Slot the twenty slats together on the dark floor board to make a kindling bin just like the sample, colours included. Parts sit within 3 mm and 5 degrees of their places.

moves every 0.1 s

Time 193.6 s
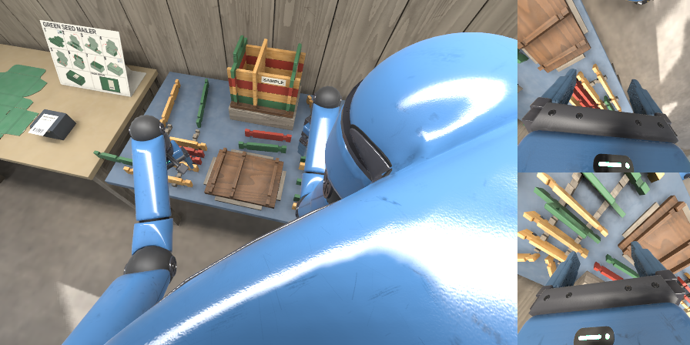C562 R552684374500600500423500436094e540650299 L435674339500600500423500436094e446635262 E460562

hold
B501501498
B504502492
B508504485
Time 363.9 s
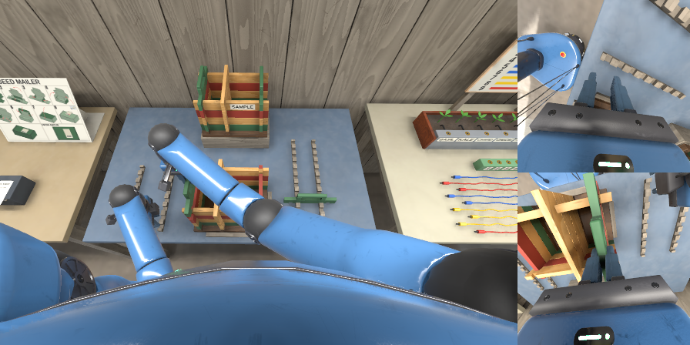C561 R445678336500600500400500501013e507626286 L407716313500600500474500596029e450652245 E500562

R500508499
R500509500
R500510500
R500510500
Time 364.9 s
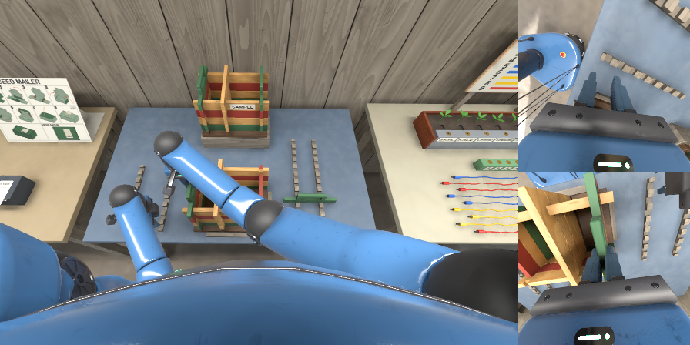C561 R445685336499600500400499500013e508627286 L407716313500600500474500596029e450652245 E500562

hold
hold
R500500500
hold
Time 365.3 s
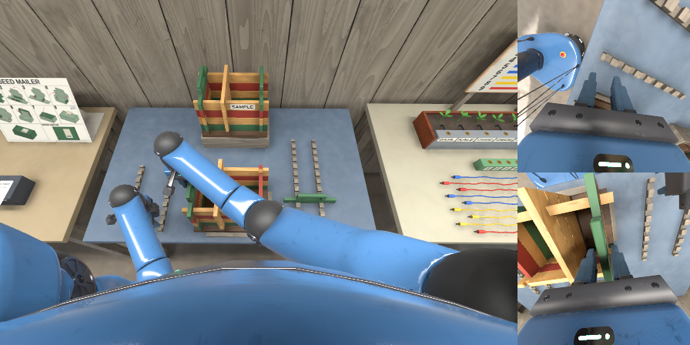C561 R445685336499600500400499500028e508627286 L407716313500600500474500596029e450652245 E500562

hold
hold
R501489500500501500500
R504479500500502499500
R512478501500504499500
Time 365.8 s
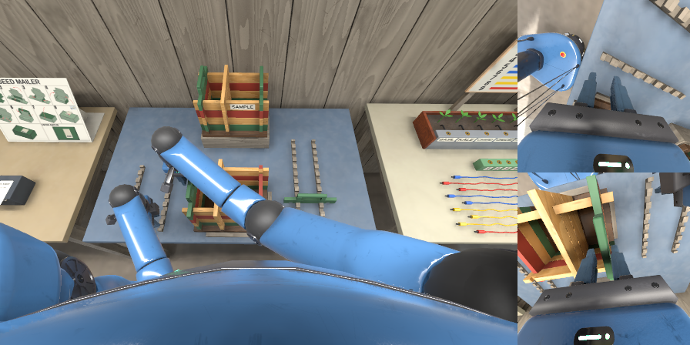C561 R446679336500600500400500503028e508627286 L407716313500600500474500596029e450652245 E500562

R522483501500508498505
R536495501500514497500
R547506502500519496500
R553514503501521495500
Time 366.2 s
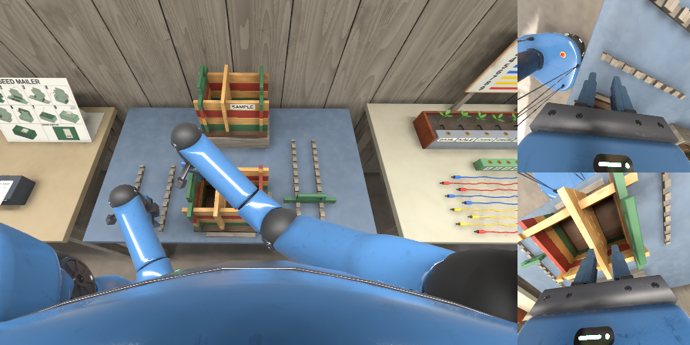C561 R464678337504600500404504526034e516634283 L407716313500600500474500596029e450652245 E500562

R553516503501521495500
R553517502501521496500
R553517502502521495500
R553517502502521495500
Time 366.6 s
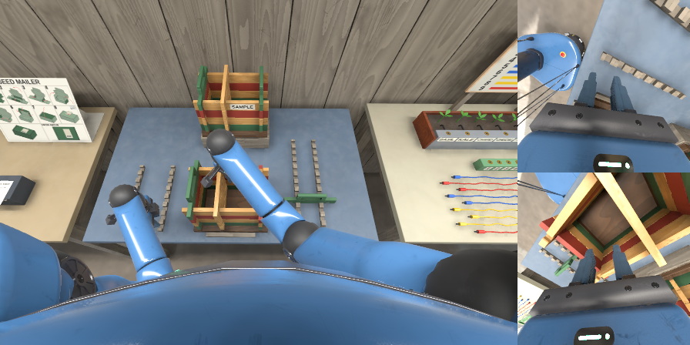C561 R487686338511599500417509556033e529642278 L407716313500600500474500596029e450652245 E500562

R552517503503521495500
R553517503503521495500
R553517503503520495500
R552518502504520495500
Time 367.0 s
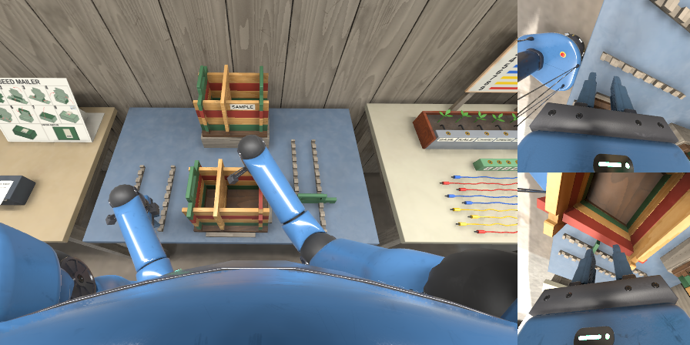C561 R511694339518598500440511579033e540647272 L407716313500600500474500596029e450652245 E500562

R552520502504520495500
R551522503504520496500
R551522503505520496500
R551522502505520495500
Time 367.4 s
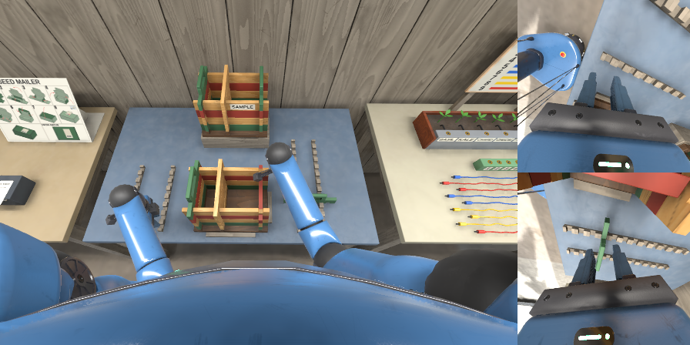C561 R534703340524597499469508595033e548650267 L407716313500600500474500596029e450652245 E500562

R550523502505519495500
R548522503505518496500
R544521502505517496500
R533517502505512496500
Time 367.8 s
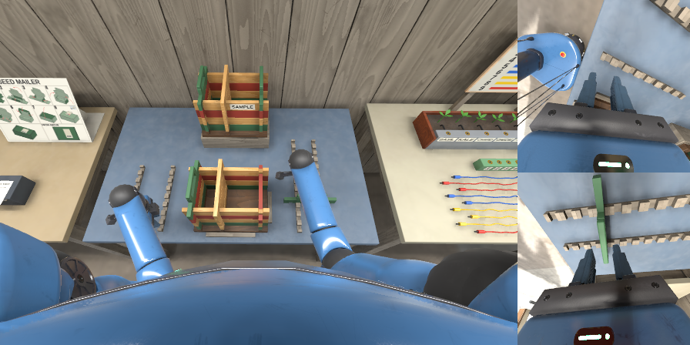C561 R554713341529596499496502600033e553651264 L407716313500600500474500596029e450652245 E500562

R521513501503507498500
R510507501502504499500
R504503501501502499500
R501501500
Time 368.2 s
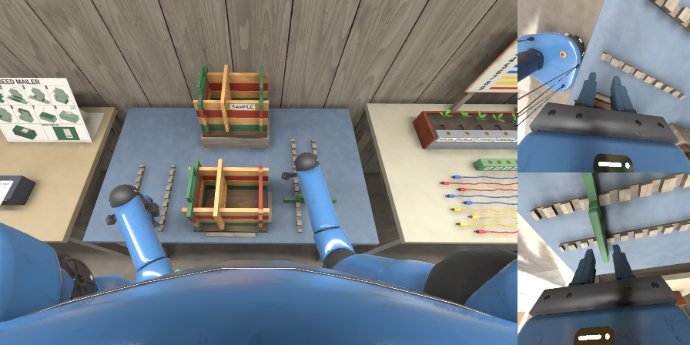C561 R559716341531595500501500600033e554651263 L407716313500600500474500596029e450652245 E500562

hold
hold
hold
R500505499
R500511498
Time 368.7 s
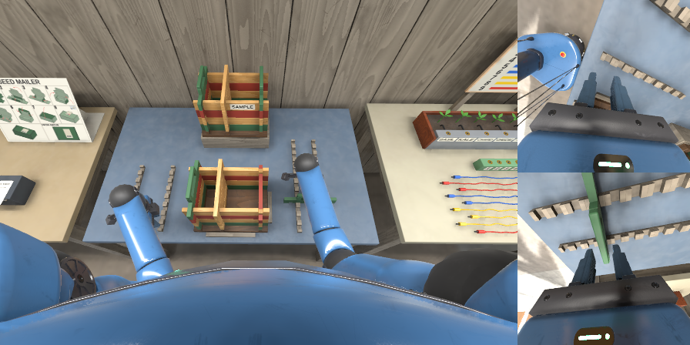C561 R559718341531595499501500600033e554651263 L407716313500600500474500596029e450652245 E500562

R500516498
R500518499
R500515500
R499510501
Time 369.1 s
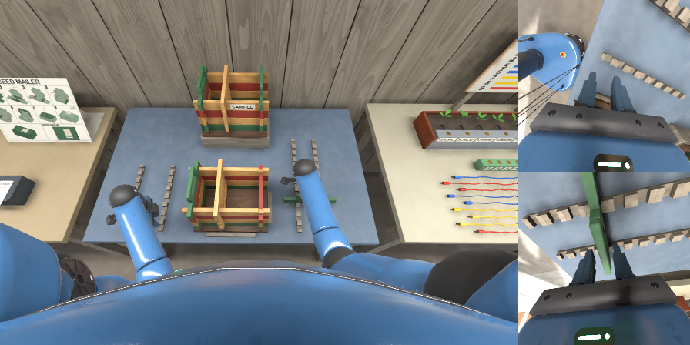C561 R559725341531595499501500600033e554650264 L407716313500600500474500596029e450652245 E500562

hold
R500500500
R500500500500500500467
hold
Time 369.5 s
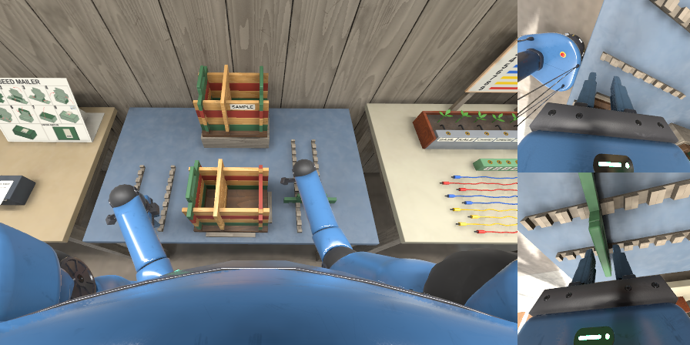C561 R559726341531595499501500600033e554650265 L407716313500600500474500596029e450652245 E500562

hold
hold
hold
hold
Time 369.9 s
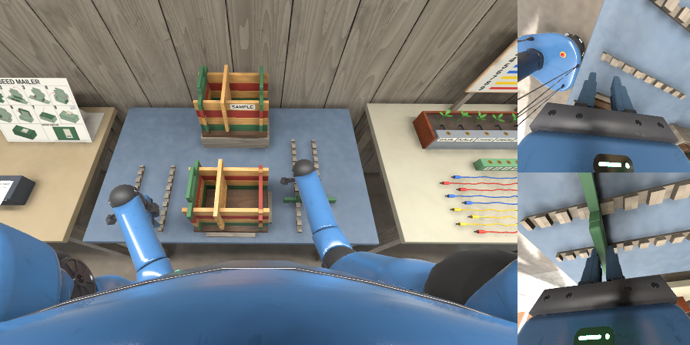C561 R558726341531595499501500600014e554650265 L407716313500600500474500596029e450652245 E500562

hold
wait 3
R499489499500499500500
R497477499500497501500
R489465499499491502500
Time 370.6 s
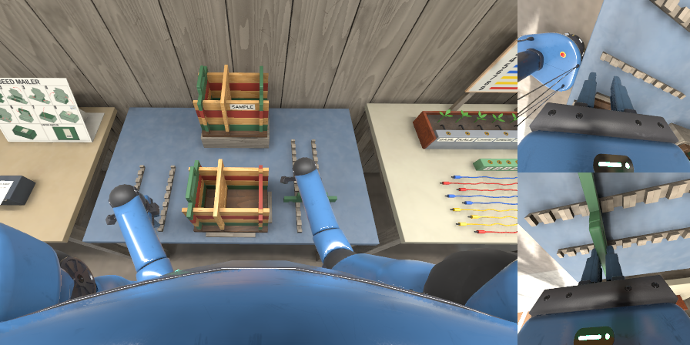C562 R558721341530595500499500600013e554651263 L407716312500600500474500596029e450652245 E500562

R481456498498484502500
R476453498498479503500
R473454497498478503500
R472455497499477503500
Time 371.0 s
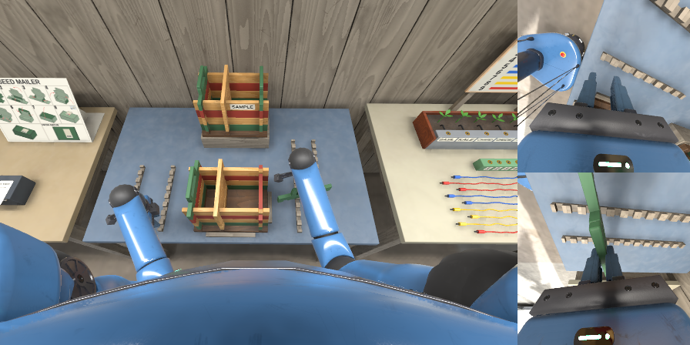C561 R548701340525597506470501595013e553651259 L407716313500600500474500596029e450652245 E500562

R472455498499476503500
R472456498500476503500
R470459499501474502500
R466470498502471501500
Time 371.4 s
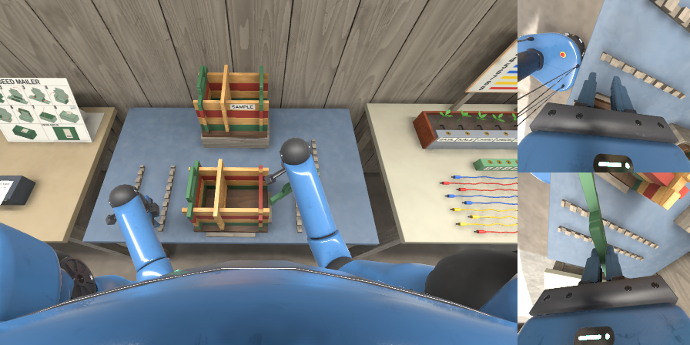C561 R535682339517597515437499578013e552651260 L407716313500600500474500596029e450652245 E500562

R463481497502469501500
R462488496501468500500
R461490496501467499500
R462492497503468498500
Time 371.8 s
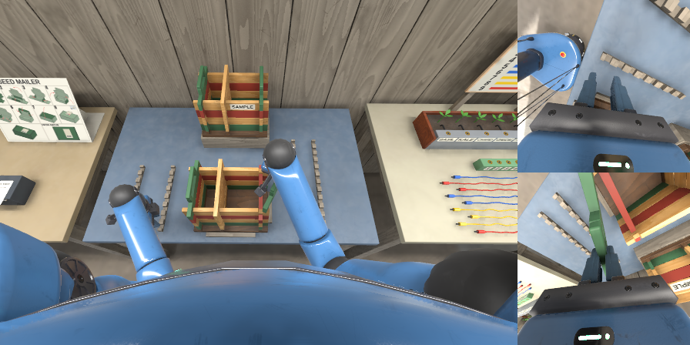C561 R518675338508597524408498538013e549651260 L407716313500600500474500596029e450652245 E500562

R464494497504470498500
R472497498504477499500
R482500498503485499500
R491504498501492499500
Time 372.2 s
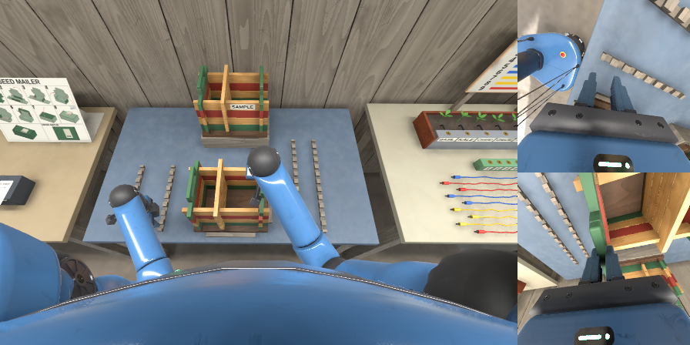C561 R506674336501595531400500503013e548651259 L407716313500600500474500596029e450652245 E500562

R497506500
R500505500
R501502500
hold
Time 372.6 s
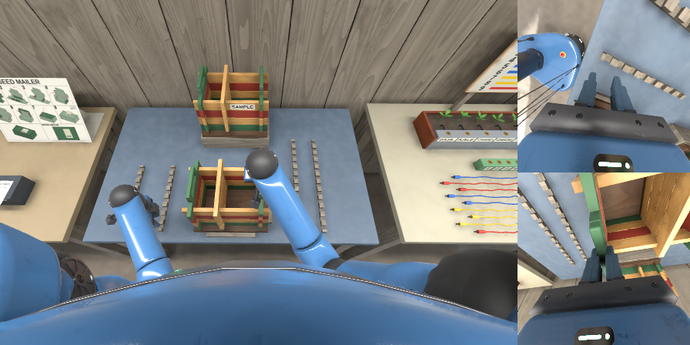C561 R505676336501595531400500501013e548651259 L407716313500600500474500596029e450652245 E500562

R500500500
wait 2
R500502499500500501500
R499506498
R500508499
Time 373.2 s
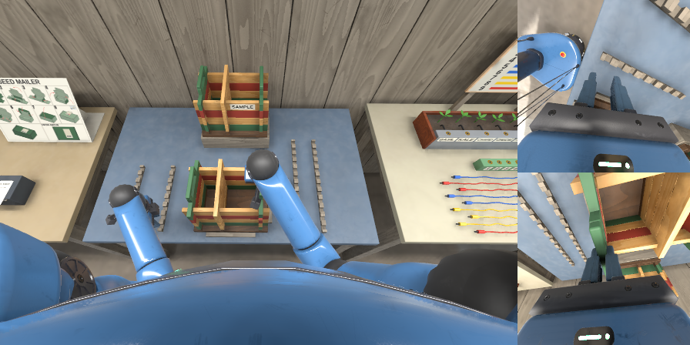C561 R505677336500595531400499501013e548651258 L407716313500600500474500596029e450652245 E500562

R500509499
R500510500
R500511500
R500509500
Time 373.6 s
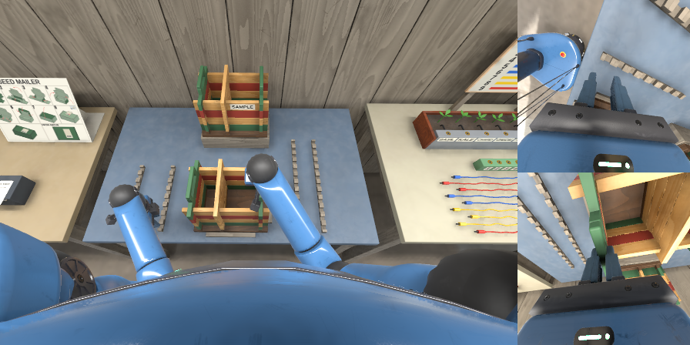C561 R505682336500595531400499501013e549651257 L407716313500600500474500596029e450652245 E500562

R500506500
hold
R500500499
hold
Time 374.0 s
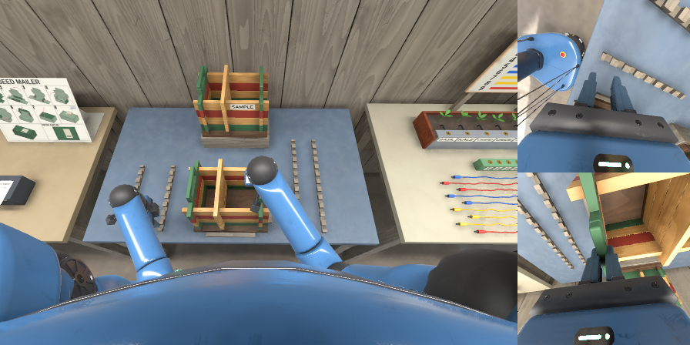C561 R505684336500595531400499501013e550652256 L407716313500600500474500596029e450652245 E500562

R500500500
R500500500500500500515
hold
hold
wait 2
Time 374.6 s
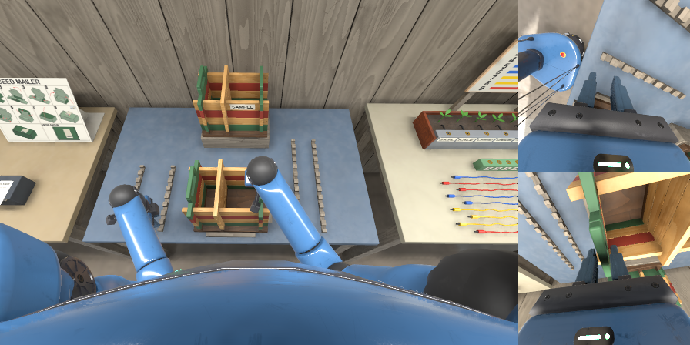C561 R505684336500595531400499501028e550652256 L407716313500600500474500596029e450652245 E500562

hold
hold
hold
R501489500
R504480499500501500500
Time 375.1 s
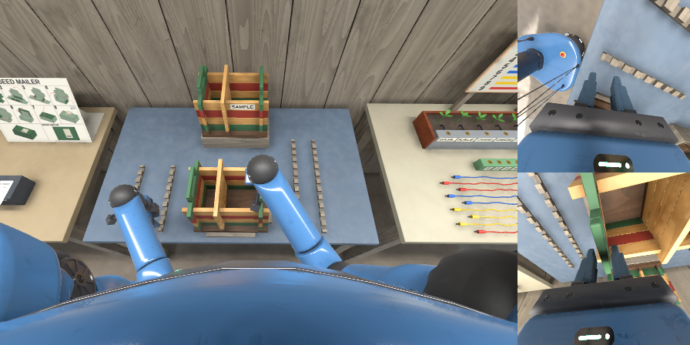C561 R505680336500595531400499501028e549651256 L407716313500600500474500596029e450652245 E500562

R513481496499503501500
R525487494498504502500
R539501491496506502500
R550515488495509502500
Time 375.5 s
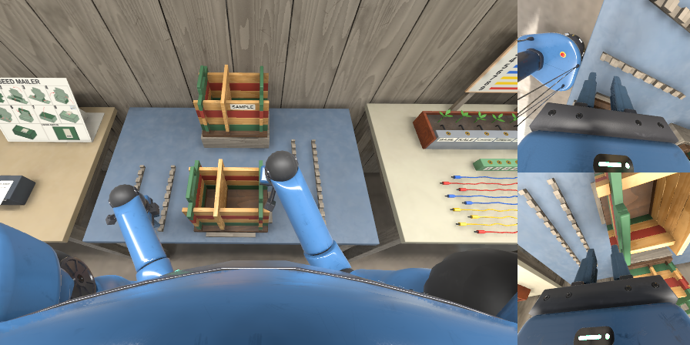C561 R519678333499596527400497509028e553652253 L407716313500600500474500596029e450652245 E500562

R554522486495510502500
R554524486495510502500
R553526486495510501500
R553526487495510501500
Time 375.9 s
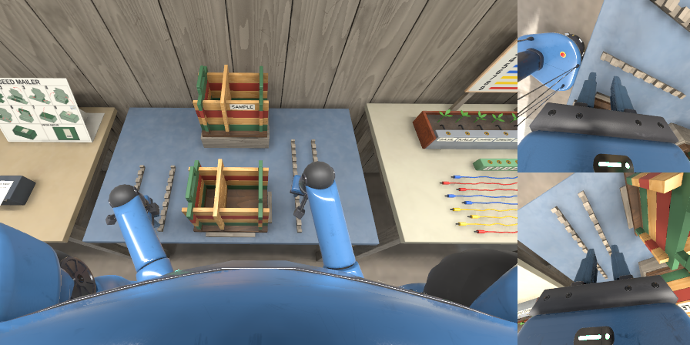C561 R543689327499598519403495525028e558652241 L407716313500600500474500596029e450652245 E500562

R553526487495510501500
R554525487495510501500
R555526486494510501500
R555526486494510500500
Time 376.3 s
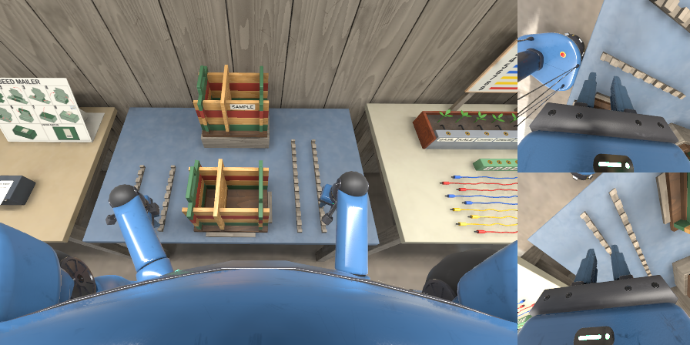C561 R567701320499599511408494540028e556652236 L407716313500600500474500596029e450652245 E500562

R554526487495510499500
R553525488495510499500
R553524487495510500500
R550523488495509499500
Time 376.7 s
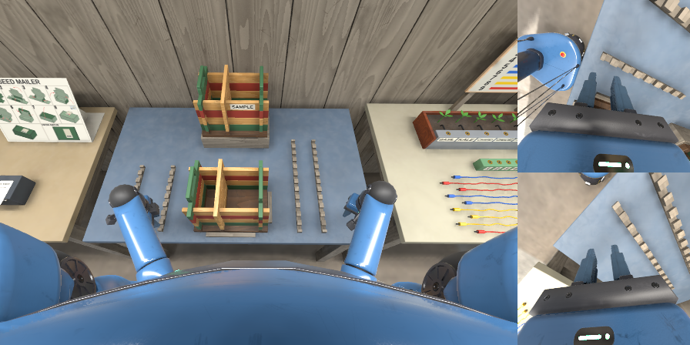C561 R590712314499600503416497553028e554652240 L407716313500600500474500596029e450652245 E500562

R539518491496507499500
R526512494497504499500
R514505498499502499500
hold
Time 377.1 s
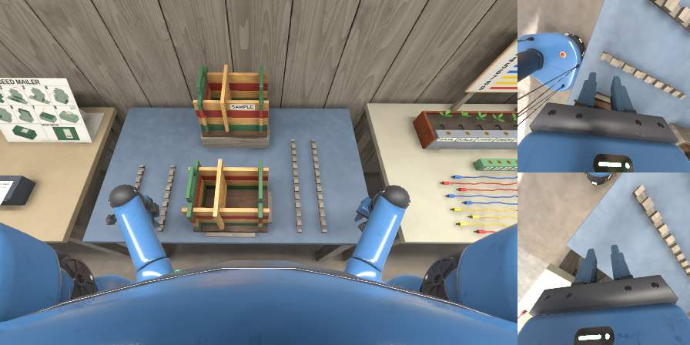C561 R599716312499600500419499558028e556652245 L407716313500600500474500596029e449652245 E500562

R500499500
hold
hold
hold
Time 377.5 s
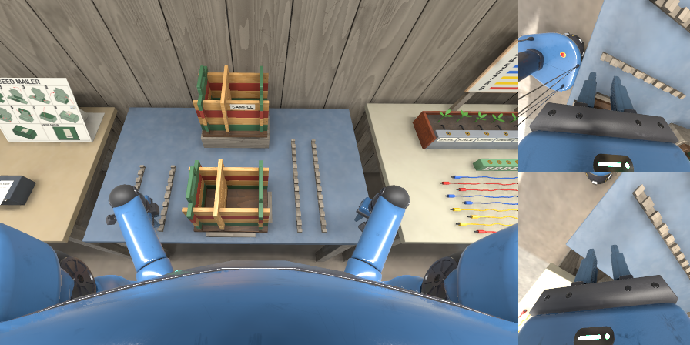C561 R600716312500600500419499558028e557652245 L407716313500600500474500596029e450652245 E500562

R500500501
hold
hold
hold
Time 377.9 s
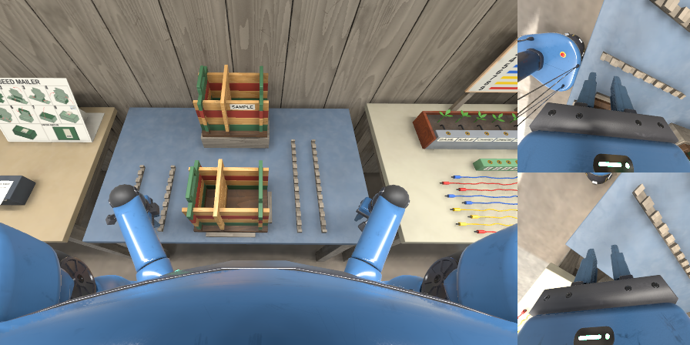C561 R599716312500600500419500558028e556652245 L407716313500600500474500596029e450652245 E500562

R500500500
hold
hold
hold
